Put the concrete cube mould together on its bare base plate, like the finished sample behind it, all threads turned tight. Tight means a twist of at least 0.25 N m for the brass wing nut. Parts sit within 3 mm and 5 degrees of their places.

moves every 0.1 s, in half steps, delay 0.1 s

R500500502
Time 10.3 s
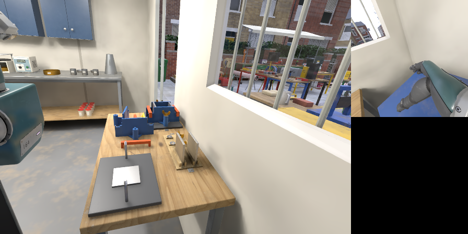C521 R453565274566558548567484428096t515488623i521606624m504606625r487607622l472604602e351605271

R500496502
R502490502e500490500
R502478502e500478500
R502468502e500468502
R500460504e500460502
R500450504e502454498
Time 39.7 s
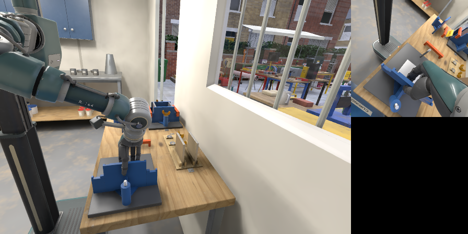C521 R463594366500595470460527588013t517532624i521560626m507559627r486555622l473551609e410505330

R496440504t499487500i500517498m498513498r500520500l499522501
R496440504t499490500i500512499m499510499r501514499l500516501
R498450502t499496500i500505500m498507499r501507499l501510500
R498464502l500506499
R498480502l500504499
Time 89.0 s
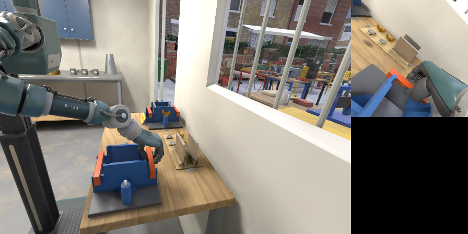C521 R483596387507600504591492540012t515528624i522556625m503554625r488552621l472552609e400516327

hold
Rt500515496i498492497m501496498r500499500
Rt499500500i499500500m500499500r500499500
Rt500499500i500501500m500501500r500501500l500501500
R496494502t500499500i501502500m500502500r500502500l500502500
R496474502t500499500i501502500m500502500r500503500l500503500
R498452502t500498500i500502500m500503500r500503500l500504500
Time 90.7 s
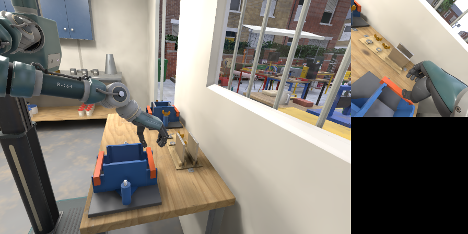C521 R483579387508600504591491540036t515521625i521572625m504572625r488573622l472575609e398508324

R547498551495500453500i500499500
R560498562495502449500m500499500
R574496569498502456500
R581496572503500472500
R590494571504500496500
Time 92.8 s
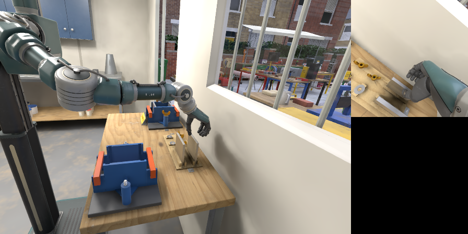C521 R526584421496599510592500540031t515524625i521570625m504570625r488570622l472572610e435527365

R496546504498498500500i500495500m500495500r500495500l500495500
R498536504t500505500i500495500m500495500r500495500l500494500
R496522502t500500499i500495500m500495500r500495500l500494500
Ri500495500m500495500r500495500l500494500
Rt500498500i500495500m500495500r500495500l500494500
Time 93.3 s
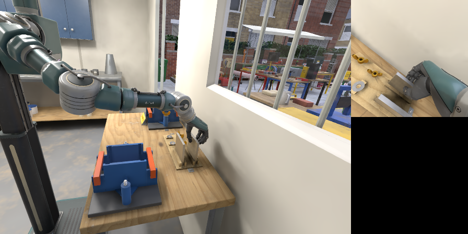C521 R526592421495599510591500540017t515529624i521562626m504561625r488562622l472563610e435531367

Ri500495500m500495500r500495500l500494500
Rt500499500i500494500m500495500r500495500l501494500
Ri500494500m500495500r500495500l501494500
Ri500494500m500495500r500495500
Rt500503500i500498500m500499500r500495500
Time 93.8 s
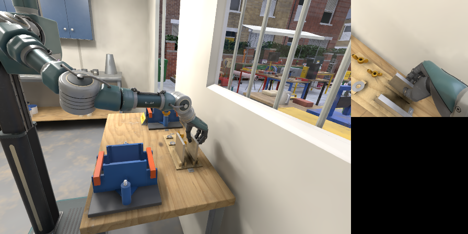C521 R526592421496599510592500540011t515527624i521554626m504554626r488554622l473554610e435531367

Rt501513498i499495498m500498499
Rt503525492i499489494m500495496r500496500l500497500
Rt504535484i498481490m500491495
Rt504534484i498478489r501494497
Ri497477489m501490495r501493496l500498499
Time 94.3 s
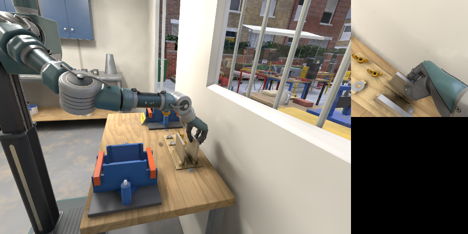C521 R526592421496599510592500540004t515534623i522553625m503552624r487550622l473551610e435531367

hold
Rt504533484r501495497
hold
R496496504
R495494506
hold
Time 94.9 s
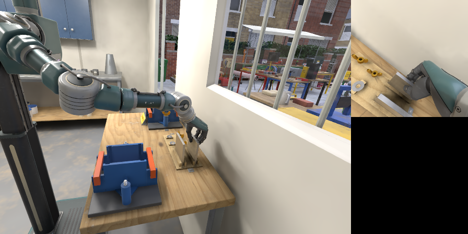C521 R526592421495599510592500540004t516533624i522553626m505551624r488549621l473549609e434531367

hold
hold
R496462502
R496426502
R498382500
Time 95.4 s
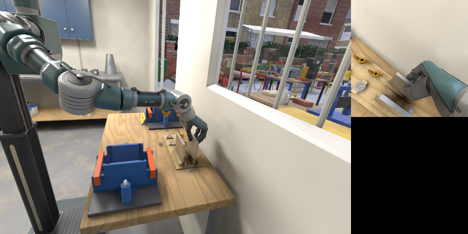C521 R526586421495599510591500540004t516533624i522553626m505551624r488549621l473549609e435529365

R490364497
R471364485500500498500e494448455
R445384470e476454435
R415424449502498500500e450464413
R395456440504496500500
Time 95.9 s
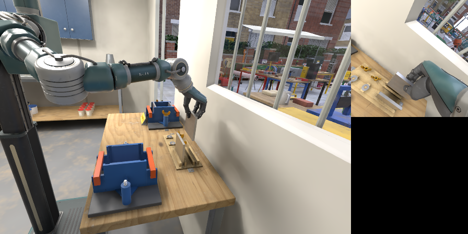C521 R516558416497599510591498541004t516533624i522553626m505551624r488549621l473549609e429517350

R384482432502496500500t502534484m500491496r501496498
R382488434502496498500
R382494434502496498500
R382494434
R384494434502496500500
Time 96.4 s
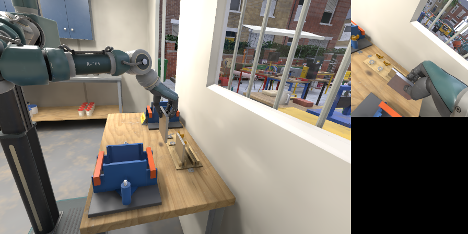C521 R487557398498599512590496543004t515533624i522553626m504551625r488549621l473549609e404506327

R384494434502496500500
R384496432504496498500
R386496435e382394476
R395496440502498498500e396406494
R409500449502498500500e413426504
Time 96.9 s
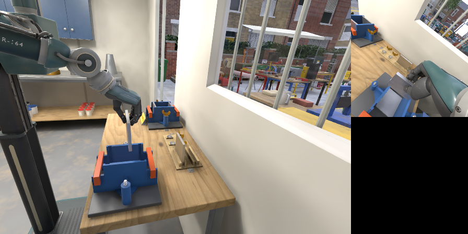C521 R458556382499599515589494546004t515533624i522553626m504551625r488549621l473549609e375481318

R433508461500498500500
R456514476
R479508490
R492502499t502534484i497477488m501491494r500497498
hold
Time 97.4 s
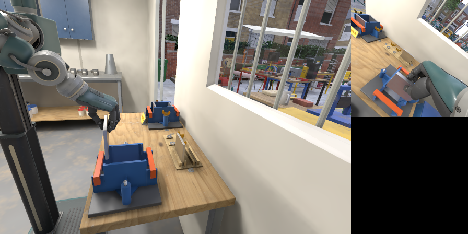C521 R448559376499599515588493547004t515533624i522553626m504551625r488550621l473549609e366473319

hold
hold
hold
R498496504
hold
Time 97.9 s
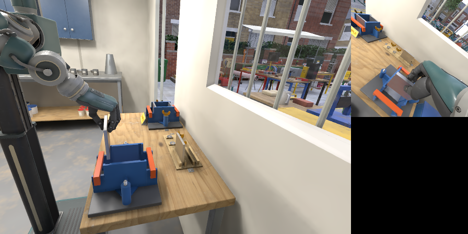C521 R448559376499599515588494547004t515533624i521553626m504551625r488550621l473549609e366473319

hold
R497496506
hold
hold
hold
hold
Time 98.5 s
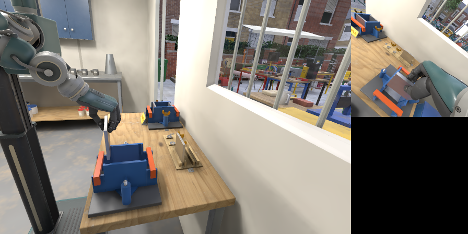C521 R448559376499599515588494547004t515533624i521553626m504551625r488550621l473549609e367474319

hold
R498504504502508502500
R495512506502514502500
R495510506
R495502506
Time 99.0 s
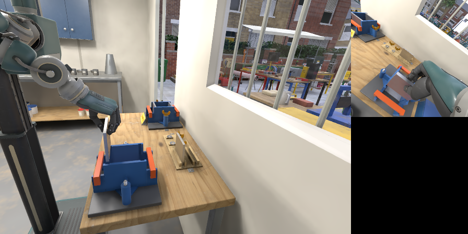C521 R448562377499599516591494541004t515533624i521553626m504551625r488550621l473549609e368474319

R498500504
R496504504500500500500
R498504500
R498504498
R498504500
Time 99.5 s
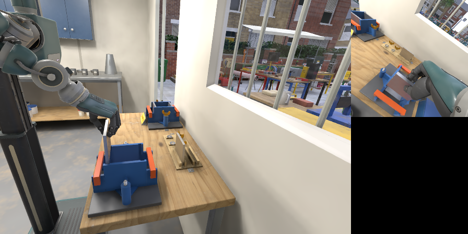C521 R448564376499599517591494541004t515533624i521553626m504551625r488550621l473549609e369474319

R496506504t501533484m501490494r501498499
R495508508498500500500
R495510510496500498500
R497506510496500498500
hold
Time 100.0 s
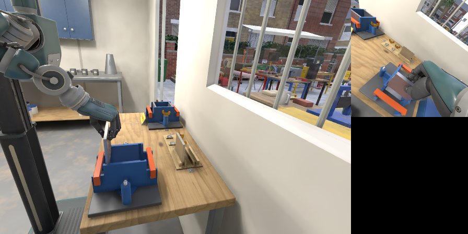C521 R448567376499599515591494541004t515533624i521553626m503551625r488550621l473549609e370477319

hold
R496494504
R496496504
R495510508496500500500
R495528510494500499500
R495548510494500497500
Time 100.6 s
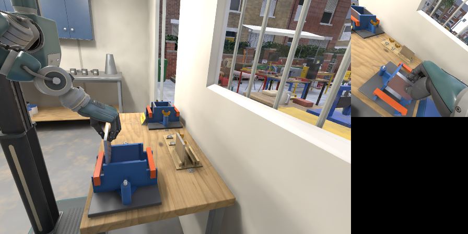C521 R448570377500599513591495541004t515533624i521553626m503551625r488550621l473549609e371479318

R495560508496500498500
R495566506
R498564504
R498554504
R498542504
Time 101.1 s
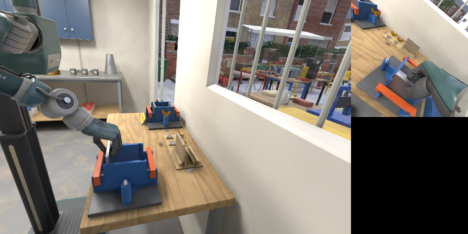C521 R448586377500599512591495541004t515533624i521553626m503551625r488550621l473549609e377490318

R498528504i498476488r500499500
R498518504
R498508502
hold
R498502502
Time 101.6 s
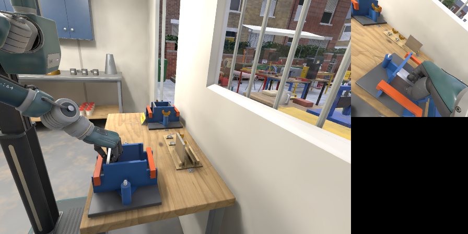C521 R448591378501599512591495541004t514533624i520553626m503551624r488550621l473549609e380492318

hold
R498506502t501525490i499482491m501493496
R498504502t500509498i500494498m501497499
Rt500499500i499501500m500501500r500501500l500501500
R498502502i499501500r500502500l500502500
R498496502t500499500i499502500m499502500r500503500l500503500
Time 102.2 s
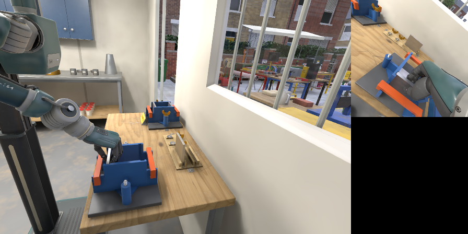C521 R448591378501599512591495541007t514531624i520554626m503552624r488551621l473550609e380492318

R498472502t500499500i500502500m500503500r500503500l500503500
R496450502t500496499i500507499m500508500r500507500l500506500
R496444502t500491499i500513499m500513500r500513500l499516500
R496454504t500489500i500515500m500514501r500517500l499519501
R498472502t500494501i501510500m501511501
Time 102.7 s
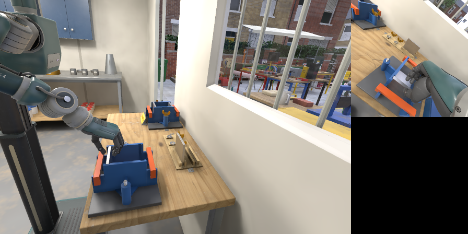C521 R448581378501599511591495541028t514522623i520566625m503565625r488564621l472566609e375486318

Rt501500501l501508500
Rr499502500
hold
R498500504
hold
R507500511497500494500
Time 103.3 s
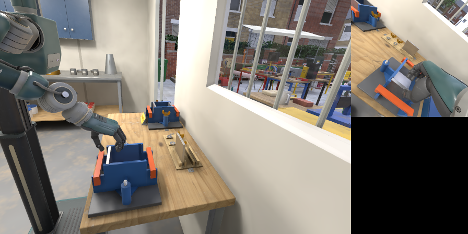C521 R448579378501599511591495541033t515522624i521570625m504571625r487571621l473573609e375485318

R524500522492502481500
R543498534489502469500
R558494546486502460500
R569494553484502456500
R583492560488502457500
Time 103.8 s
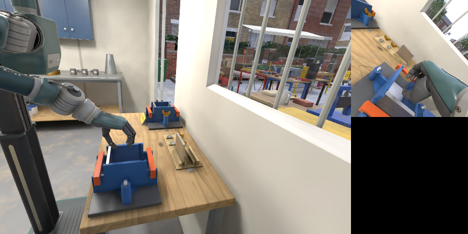C521 R460579386526596501588475541033t515522624i521570625m504571625r487571621l473574609e383495319

R592490563494502463500
R600490566498502476500e601530538
R602490566503500488500e594522543
R604488564508500505500e592506549
R600490562510500521500
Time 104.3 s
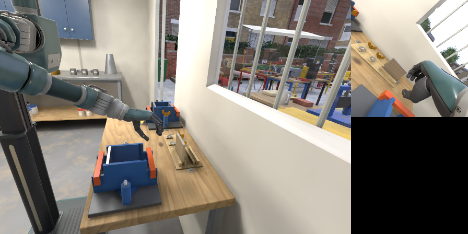C521 R487577402541591501583462540033t515522624i521570625m504571625r487571621l473574609e409502329

R589488555509498531500
R572492545507498535500
R559492538506498537500
R551498533506500537500
R547510529505500533500
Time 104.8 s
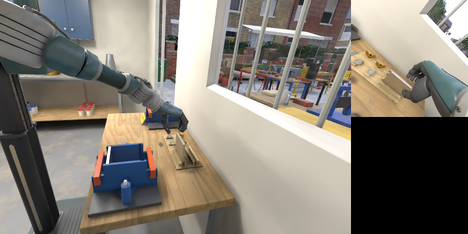C521 R505576413512599507591486540033t515522624i521570625m504571625r487571621l473574609e428494344

R542524524505500531500
R532532521504500522500e541506556
R517534514503500512500e521534528
R500532504e509534509
Re504516502
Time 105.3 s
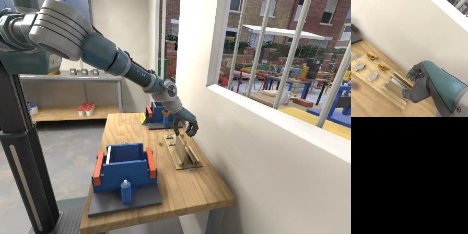C521 R512584417495599510592500540033t515522624i521570625m504571625r487571621l473574609e437495356

hold
R496498504
hold
hold
hold
hold
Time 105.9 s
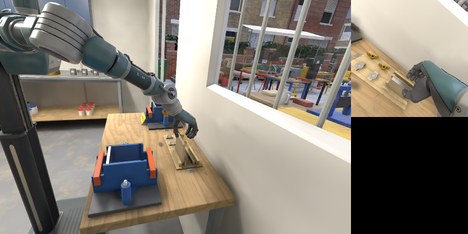C521 R512585417496599510592500540033t515522624i521570625m504571625r487571621l473574609e437495356

hold
hold
hold
R496498500
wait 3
R492516503t500506500i500496500m500495500r500496500l500495500
R490534503
R492540503i500496500m500495500r500496500
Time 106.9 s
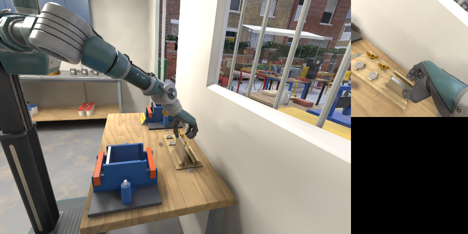C521 R511587417495599510592500540029t515525624i521569625m504568625r487569621l473571609e437497356

R496532502t500505500i500496500m500495500r500496500l500495500
R496518502t500504500i500496500m500495500r500496500l500495500
Rt500504500i500496500m500495500r500496500l500495500
Rt500499500i500496500m500495500r500496500l500495500
Ri500496500m500495500r500496500l500495500
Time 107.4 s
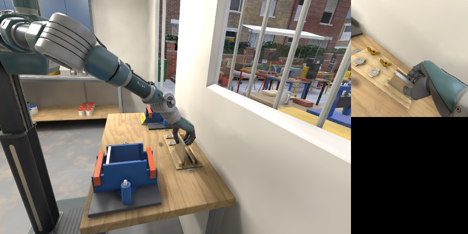C521 R511593417496599510592500540015t515531625i521562625m504561625r487563621l473564609e438499357

Ri500496500m500495500r500496500l500495500
Ri500496500m500494500r500495500l500495500
Ri500496500m500494500r500495500l500495500
Ri500495500r500495500l500495500
Ri500495500r500495500l500496500
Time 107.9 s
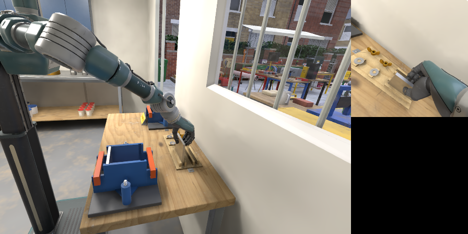C521 R511593417496599510592500540011t515529625i521556625m504552626r487556621l473556609e438499357

Ri500495500r500495500
Rt500509498i500497499m500497499r500494500l500496500
Rt502523492i499491495m500494496
Rt504535485i498485492m501491495
Rt504536483i498482491m501489494r501495498
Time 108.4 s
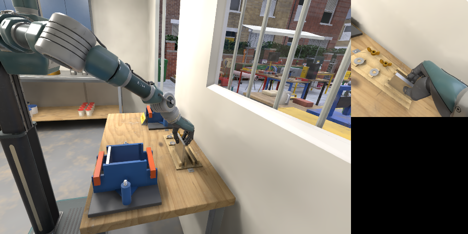C521 R511593417496599510592500540005t516532624i521553625m504551625r487549622l473550609e438500357

R496492502i500481491m501488494r502494497l500499500
R494464501m500487493r502493497
R488432497502500500500t503534484
R465408472r501494497
R431406443502498498500
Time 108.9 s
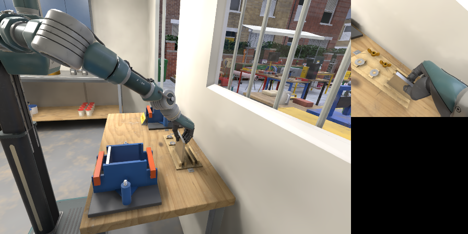C521 R510585416495599511592500540004t517532624i520551625m509551625r488548622l473549609e433495351

R411416423504496498500
R407426421504494498500
R409436421504494498500
R411438425504494498500
R416442432504494498500
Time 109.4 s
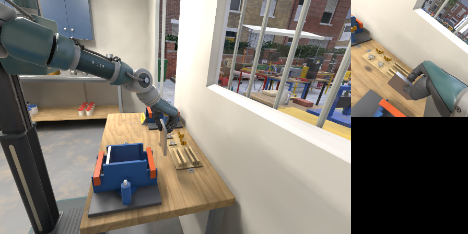C521 R489567396498599514590496543004t517532624i519552625m508550625r488547621l473549609e405494326

R426452438502494498500
R444470454502496500500t502536483m497487492r501497499
R463488468502498500500
R481496486
R492498497500498500500
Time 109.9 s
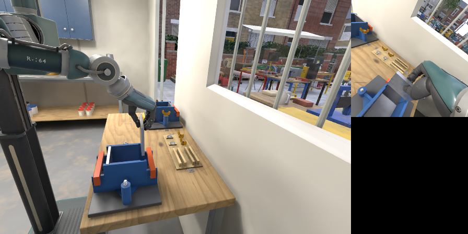C521 R475560383499599516589494546003t517533624i519553625m506550625r488546621l473549609e386498319

hold
Rt501535483i501480490m499488493
hold
hold
hold
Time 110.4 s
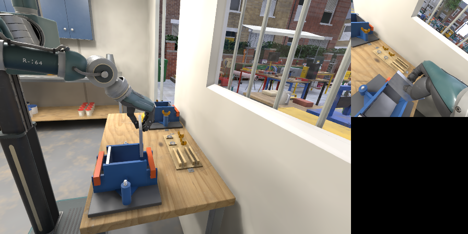C521 R474560383498599516588494547003t517533624i519553625m507550625r488546621l473549609e386498319

Rm499487492r500497498
hold
hold
R498500502500496502500t500535484i500480490m502491496
R500508504500494502500
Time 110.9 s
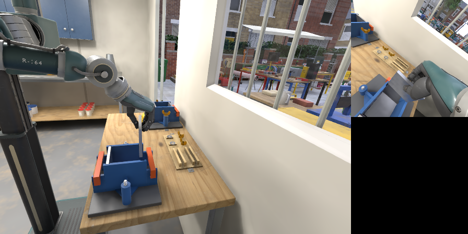C521 R474560383498599516588494547003t517533624i519553625m502549624r488546620l473549609e387498319

R502512504498494502500
R500510502i498482491m501489493
R498504498
R496502496t499535483i497483492
R498502498i496486493
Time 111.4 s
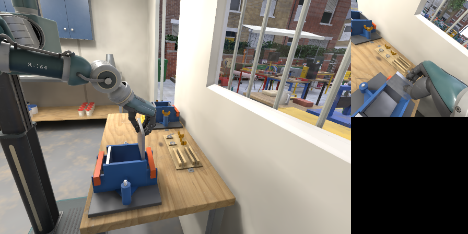C521 R475564383496599515587495550004t517532624i525552625m505550625r487548621l473549609e389498320

R498506502i495488494
R497508506498500500500
R495510508496500500500i495486493r502494497
R493508507496500500500i497483492m500488493
Rt500533484i499480491
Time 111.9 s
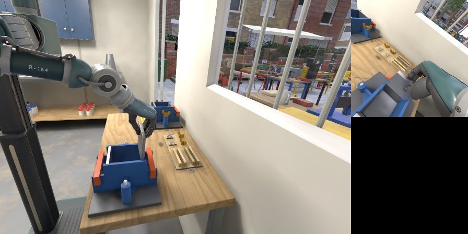C521 R475566383497599514587495550004t516534624i519554625m505551626r488548621l473549609e390497320

R491502505498500500500i500479490m499486492r501496498
Rt500535483i498483492m497485491
hold
R493500505t502535483i500481490m499487492
R496488502502500502500i502478489m501489494
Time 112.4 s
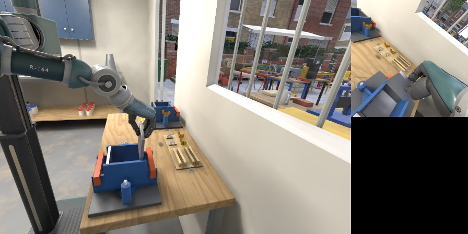C521 R475566383497599514587495550003t514533624i517553625m503550625r488547621l473549609e390497320

R496472500504500502500
R496464500i499482492r500497498
R496462502i498483492m503491495
R496472502
R498480502i500480490
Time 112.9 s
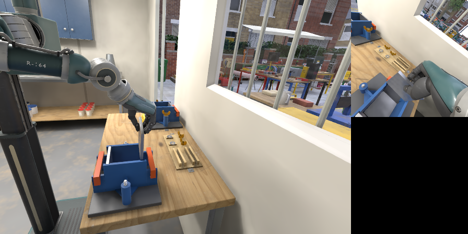C521 R475561383496599515587496550004t516533624i520554625m504550625r488547621l473549609e388498320

Rt500534484m500488493
hold
Rm499487492r501498499
Rt500535483i499482491m497485491
hold
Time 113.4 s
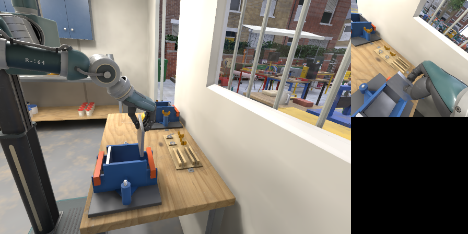C521 R475560383496599515587496550004t516533624i520553625m506550625r488547621l473549609e388497320

Ri499482491m500489493
Ri497485493m501489494
Rm499487493
Rt501535483i499483491m497484490
Ri501481490m498485491
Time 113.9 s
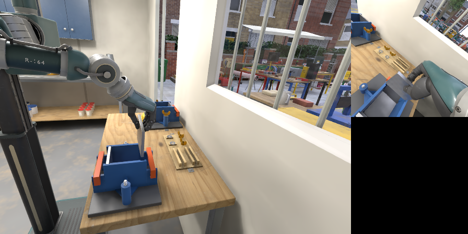C521 R475560383496599515587496550004t515533624i518552625m507550625r488547621l473549609e388497320

Ri501479489m499487492
Ri500480490m501490494r500499499
Ri499482491m501490495
R496494504i498484492m500488493
R495500506498500496500i498485493m500487492
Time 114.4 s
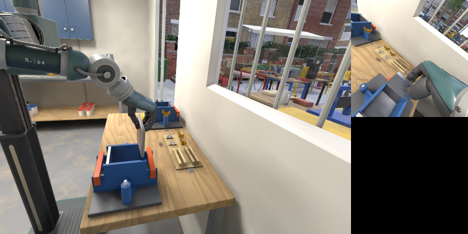C521 R475560383496599515587496550004t515533624i523552625m504550625r488549621l473549609e388497320

R493506507497500492500i496488495m502490494
R493510507i494494497r501496498l501498499
R496508504498500496500i495489495
R498506500i497483492m502489494
R498504496t502532485i497478490
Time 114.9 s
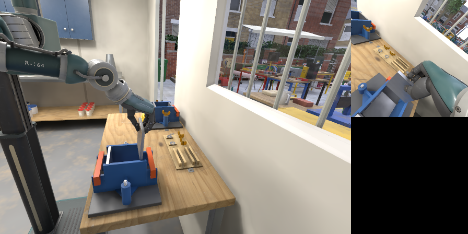C521 R475563384501599514586492550004t516535623i522556626m503551626r488549621l473548609e387498320

R498508496i496480491
R498510500t500534484i494486494
R495510506496500500500i497483492
R493510511494498499500t502533484i498480490
R493508511494498499500i495483492
